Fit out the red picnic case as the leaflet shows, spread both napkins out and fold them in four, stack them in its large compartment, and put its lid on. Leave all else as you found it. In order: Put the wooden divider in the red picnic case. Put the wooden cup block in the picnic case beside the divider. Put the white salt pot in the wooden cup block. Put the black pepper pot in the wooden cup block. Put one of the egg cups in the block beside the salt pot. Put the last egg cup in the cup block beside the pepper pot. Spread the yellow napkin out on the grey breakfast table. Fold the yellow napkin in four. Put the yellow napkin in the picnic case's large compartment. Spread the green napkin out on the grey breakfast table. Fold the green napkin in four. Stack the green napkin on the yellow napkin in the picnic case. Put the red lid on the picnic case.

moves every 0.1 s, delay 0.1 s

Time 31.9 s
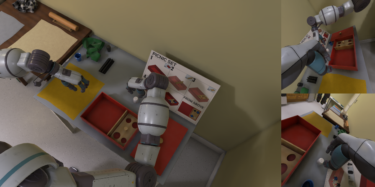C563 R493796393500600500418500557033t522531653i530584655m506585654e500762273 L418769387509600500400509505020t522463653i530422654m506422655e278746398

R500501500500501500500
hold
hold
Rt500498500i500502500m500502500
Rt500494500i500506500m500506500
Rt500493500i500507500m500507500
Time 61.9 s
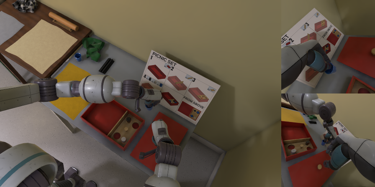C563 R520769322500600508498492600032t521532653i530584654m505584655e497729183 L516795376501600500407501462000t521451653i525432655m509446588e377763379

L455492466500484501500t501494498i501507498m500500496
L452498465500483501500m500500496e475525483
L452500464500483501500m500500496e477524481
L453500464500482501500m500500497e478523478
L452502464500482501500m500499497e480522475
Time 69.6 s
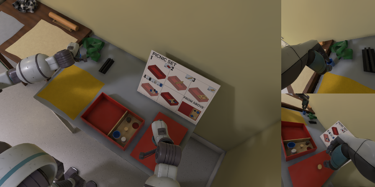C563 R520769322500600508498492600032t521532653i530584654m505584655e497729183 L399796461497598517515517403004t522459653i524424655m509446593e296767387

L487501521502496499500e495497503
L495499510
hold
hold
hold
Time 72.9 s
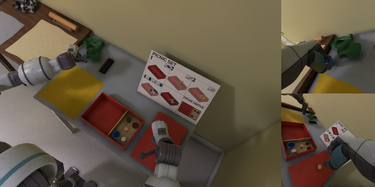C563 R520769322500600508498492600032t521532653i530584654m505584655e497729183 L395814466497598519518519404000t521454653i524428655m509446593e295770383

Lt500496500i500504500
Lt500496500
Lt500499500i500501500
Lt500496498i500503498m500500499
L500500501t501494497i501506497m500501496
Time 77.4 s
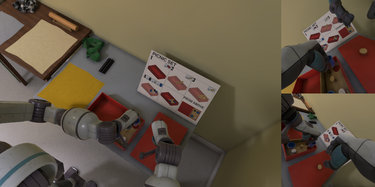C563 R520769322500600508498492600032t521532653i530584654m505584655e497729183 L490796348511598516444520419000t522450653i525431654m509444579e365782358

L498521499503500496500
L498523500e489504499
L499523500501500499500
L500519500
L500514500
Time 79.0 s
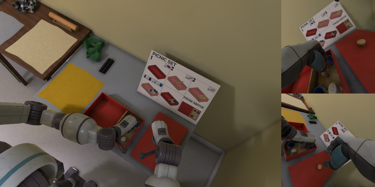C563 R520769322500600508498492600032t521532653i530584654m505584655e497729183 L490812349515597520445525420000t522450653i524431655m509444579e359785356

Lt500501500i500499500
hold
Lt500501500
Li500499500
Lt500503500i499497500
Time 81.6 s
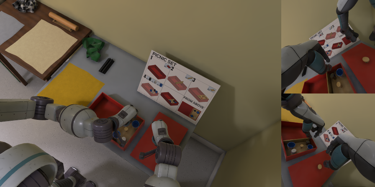C563 R520769322500600508498492600032t521532653i530584654m505584655e497729183 L490779348515597520445525420002t521458653i524426655m509446593e370779361

B498501500
B494506500
B487513500
B479520499
B472526499
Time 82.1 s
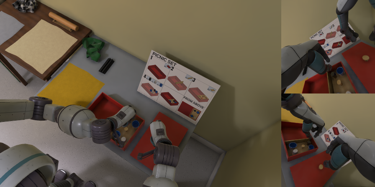C563 R515770321499600508498492600032t521532653i530584654m505584655e491729181 L485780347515597520445524420002t521458653i524426655m509446593e364779359

B467531499
B463535499
B461537499
B460538499
B462537499
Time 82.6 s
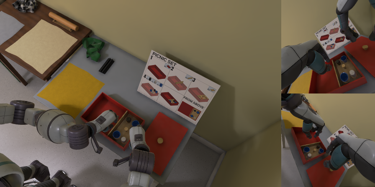C563 R490769314500600508498492600032t521532653i530584654m505584655e466729175 L460779340515597520444525421002t521458653i524426655m509446593e340779353

B464534499
B468530499
B473525500
B480519500
B487512500
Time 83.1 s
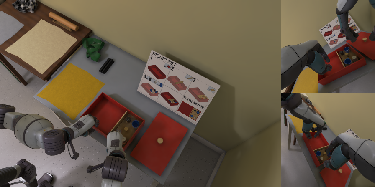C563 R469769308500600508498492600032t521532653i530584654m505584655e446729170 L439779335516597520444525421002t521458653i524426655m509446593e320779348

hold
hold
hold
hold
hold
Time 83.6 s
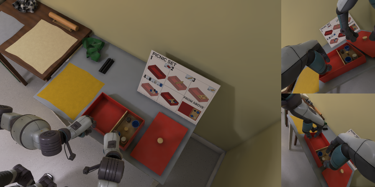C563 R468769308500600508498492600032t521532653i530584654m505584655e444729169 L438779335515597520444525421002t521458653i524426655m509446593e318779348

hold
hold
hold
hold
hold
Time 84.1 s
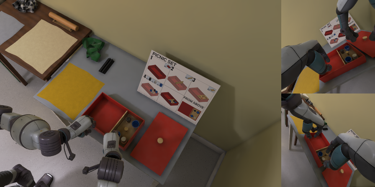C563 R468769308500600508498492600032t521532653i530584654m505584655e444729169 L438779335515597520444525421002t521458653i524426655m509446593e318779348

hold
Lt500502501i499497501m500500501
Lt500514503i499483503m499498514
Lt500531503i502467503m498486538
Lt500546500i503453499m497452556
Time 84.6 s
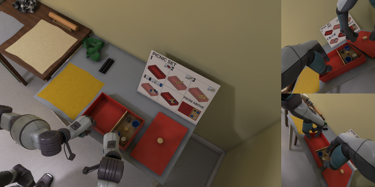C563 R468769308500600508498492600032t521532653i530584654m505584655e444729169 L438779335515597520444525421024t521471656i523409658m508445609e318779348

Lt501539497i505462496m498429545
Lt501528495i505477495m499438522
Lm500471503
Li502496499m500488500
Lt500502500
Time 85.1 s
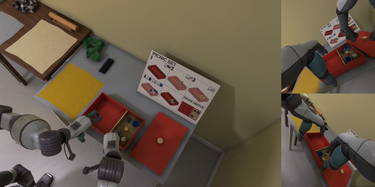C563 R468769308500600508498492600032t521532653i530584654m505584655e444729169 L438779335515597520444525421119t522513652i530374655m506374654e318779348

Lm500496500
hold
Rm500499500 Lt500494502i500501501m500501500
R495496506500501500500t500504500i500497500m500496500 L494502506t500491501i500505501m500504500
R487491515501503500500t501505499m500498499 L486505514t500488501i500508501m500507500
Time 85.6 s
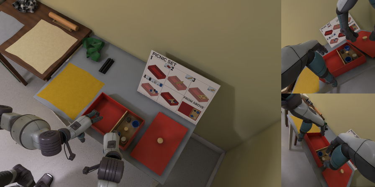C563 R467769309500600508499492600030t521533653i530583654m505583655e444729169 L437779335515597520444525421117t522509653i530373654m506371655e317779348

R477485527501506499500t501500500i500501500m500499500 L475509525t500489500i500509500m500510500
R469480535501508499500t500501500i500499500m500499500 L466510533499499501500t499489500i500510500m500511500e460504521
R468478537501508499500t500506499i500495499m501497500 L464512536t499489500i500510500m500511500e457502522
R470480534502507500500t500499500i500501500m500499500e524493528 L467511533t500489500i500510500m500511500e459500520
R473483530502507500500t500499500i500501500m500499500 L471511529499500501500t500489500i500511500m500511500e462500516
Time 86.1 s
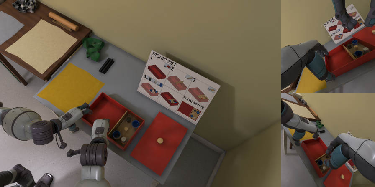C563 R454760324502600510511490599021t522538652i530579654m506580654e454727181 L422784350514597519445524420083t521491653i530389655m506387654e299780357

R475483528502507500500t500498501i500501501e512520536 L472509527t500489500i500511500m500511500e463499515
R475483529502507500500e501545547 L471509529499499501500t500490500i500511500m500511500e463498514
R473483532501507500500e498549554 L470510530t500491500i500511500m500511500e461497514
R469482535501507500500e500542562 L467511533499499501500t500492500i500511500m500511500e458494514
R468482538501508500500e502535568 L465512535t500492500i500511500m500511500e454492514
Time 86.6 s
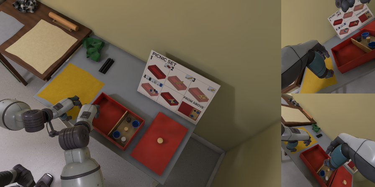C563 R440751339504599511523488597024t522536653i530580655m506580654e457743204 L407789364513598518445522419051t521477653i530406655m506405654e279779364

R465486540502509500500e497535575 L463513537499499501500t500491500i500511500m500511500e451490515
R463492542502510499500 L462513538t500491500i500507500m500511500e450488514
R462500543502511499500 L461513539499499501500t500497500i500506500m500505500e449486513
R464510542502511499500 L461513539t500496500i500504500m500505500e449483512
R466525539501509500500 L460514539t500498499m500501499e450481511
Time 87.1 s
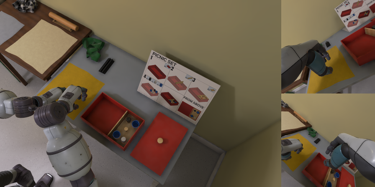C563 R422749360506599514539485591024t522536653i530580655m506580654e451760241 L388796383511598517446520418030t521468654i530418655m506417655e255772370

R470535534501506499500 L461513539499499501500t501490498i500506499m500504499e451479510
R475544528501504499500 L461513538t500498500i500501500m500501500e454478508
R480548523501504499500 L462512538499499501500t500496499i500504499m500501500e456476507
R484554518501503500500e466528497 L461513538t499503501i500498501m500500501e457476506
R486556516501503500500e467526492 L463512537499499500500i500498500e461476505
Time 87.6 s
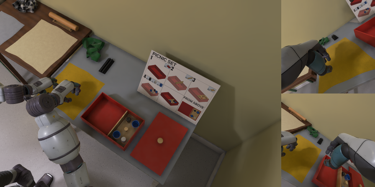C563 R410769374508599514547484587024t522536653i530580655m506580654e436773250 L368802402510598516446519418020t522462652i530422654m506420654e232761374

R487558514501503500500 L469511530
R488556514501503499500 L479506522t500501500
R488557514501503500500 L490503511
R489555513501503500500e478514495
R491544511501503500500e483510497
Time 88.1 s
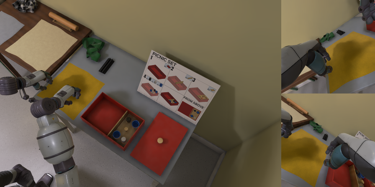C563 R403797382509599514552483584024t522536653i530580655m506580654e423782248 L358805412510598515447518417024t521464653i530420654m506420655e222755375

R494532507
R498517503 L500500500
hold
R501502499
hold
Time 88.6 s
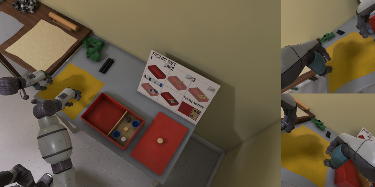C563 R402805384509598515553483583024t522536653i530580655m506580654e420784247 L358805412510598515447518417024t521464653i530420654m506420655e222755375

hold
hold
R500509500 L500509500
R500517500 L500518499
R500525500 L500525499
R500523500 L500523500500500500500
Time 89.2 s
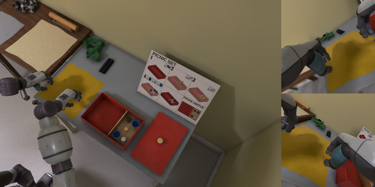C563 R401810384509599514553483583024t522536653i530580655m506580654e418785246 L358810411510598515447518417024t521464653i530420654m506420655e222757373

R500520500 L500519501
R500515500 L500515499e501502498
R500511500 L500511500
R500510500 L500510500
R500507499 L500507500
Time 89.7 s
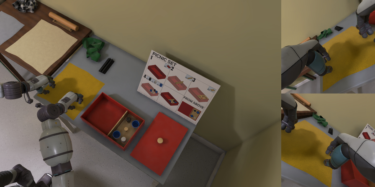C563 R401818384509599514553483583024t522536653i530580655m506580654e416785244 L358818412510598515447518417024t521464653i530420654m506420655e223759371

hold
R501502500t500499500 L500503500
hold
hold
R498502494 L498502494t501502501
R494502488t499498500e501500489 L494502488t501503501
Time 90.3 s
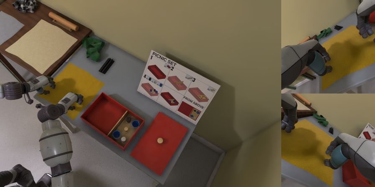C563 R401819384509599514553483583023t522537653i530580655m506580654e416785243 L357819411510598514447517417021t521461652i530420654m506420655e223759371

R492503481 L491501482
R492502477t500495501 L490500478t500509502
R502498497m500501500 L503498498t499511503
Rt501496501 Lt499511503
Lt499509502
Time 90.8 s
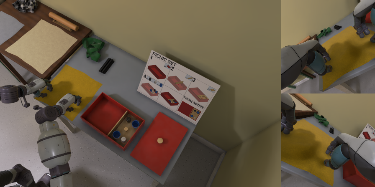C563 R399819382510598515553482583026t521535653i530580655m506580654e416785242 L356818408510598514447517417027t521467654i530420654m506420655e221759369

R502502497t501501500
Lt500502500
R502499498
R500496500t500502500 Lt500501500
R499494501
R497492502 Lt500501500
R503500500 Lt500501500
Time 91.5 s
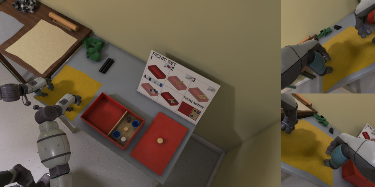C563 R399818381510598514553483583024t522536653i530580655m506581654e416786242 L356818408510599514447517417026t521466654i530420654m506420655e221759370

R503495501t500499500 Lt500500501
R501489506
R498482518
R503502500 L503501500500500500500t501500500
hold
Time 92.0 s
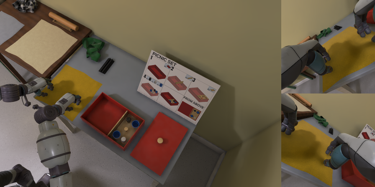C563 R399817382510598514553483583025t522535653i530580655m506581654e416786242 L356818408510599514447517417025t521465654i530420654m506420655e221759370

Lt501500499
hold
L503501500500500501500
R502500501 Lt500499500
R501498502
R499496503
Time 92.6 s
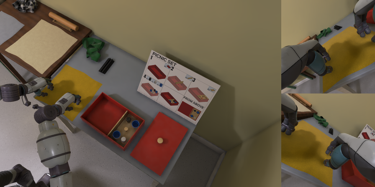C563 R399816382510598515553482583025t521535653i530580655m506581654e416786243 L356818408510599514447517417024t522464653i530420654m506420655e221759370

R498495503
R497494503
hold
hold
hold
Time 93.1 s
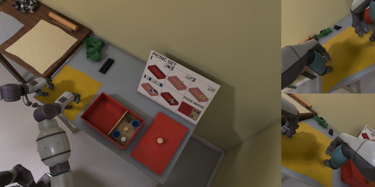C563 R398815383509598515553483583025t522535653i530580655m506581654e416786244 L357818408509599514447517417024t522464653i530420654m506420655e221759370

R500500500
R502500499 L501502499
R503500498 L503502498 B500502500
R505502497 L505501497 B500505500
R506502496 L506501496 B500508500
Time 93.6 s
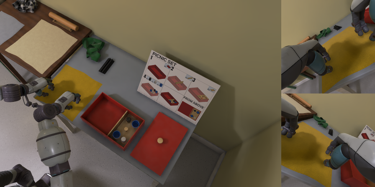C563 R399814383509598515553483583025t522535653i530580655m506581654e415786244 L357818408509599514447517417024t522464653i530420654m506420655e221760370

R508501495 L507501495 B500510500
R509501494 L509502494 B499512500
R511501493 L512501493 B499514500
R512501492 L513501492 B499515500
R513501491 L513500491 B499516500
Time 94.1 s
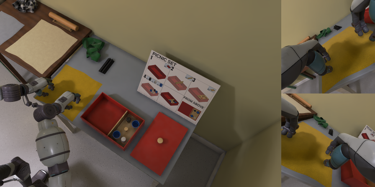C563 R398814383509598515553483583025t522535653i530580655m506581654e413784243 L357818408509599514447517417024t522464653i530420654m506420655e221764372

R515501491 L514501492 B499517501
R515501491 L515501491 B499517501
R515501491e512493489 L514501491e514507500 B499517500
R514501491e512493490 L515500491 B499516500
R514500492e510493490 L514500492 B499516500
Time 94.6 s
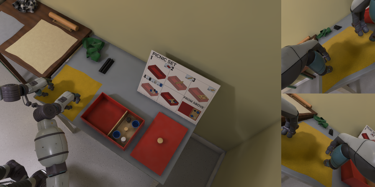C563 R398815383509598515553483583025t522535653i530580655m506581654e411781242 L356818408509599514447517417024t522464653i530420654m506420655e221768376

R513500493e507494490 L513500492 B499515500
R511500493e507495491 L511500492 B500514500
R510502493 L509502493 B500512500
R509501495 L509502495 B500510500
R508500497 L508500497 B499508500
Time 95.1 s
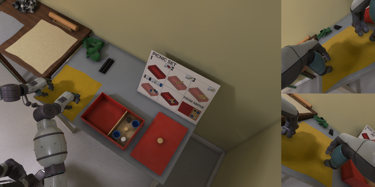C563 R398815383509598515553483583025t522535653i530580655m506581654e409779241 L356818408509599514447517417024t522464653i530420654m506420655e221771378

R505500497 L505500497 B499506500
R503501497
L501500499
hold
hold
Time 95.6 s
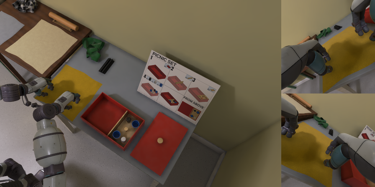C563 R398814383509598515553483583025t522535653i530580655m506581654e408778241 L356819408509599514447517417024t522464653i530420654m506420655e220771378

hold
hold
hold
R500500500e511493502 L500500500
Re524484505
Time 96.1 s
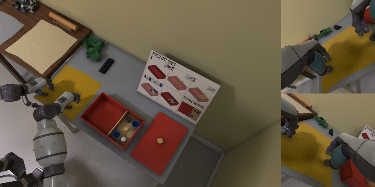C563 R398815383509599515553483583025t522535653i530580655m506581654e409777241 L356819408509599514447517417024t522464653i530420654m506420655e221771378

Re533477507
Re533475508
Re531475509
Re529475510
Re528475511
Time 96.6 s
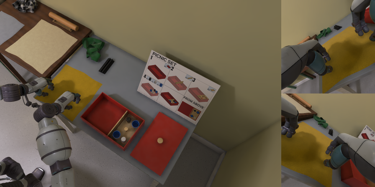C563 R398815383510598515553482583025t522535653i530580655m506581654e424766246 L356818408509599514447517417024t522464653i530420654m506420655e221771378

R500500500e526475512
Re525475513
Re523475513
Re522475513
Re520475514
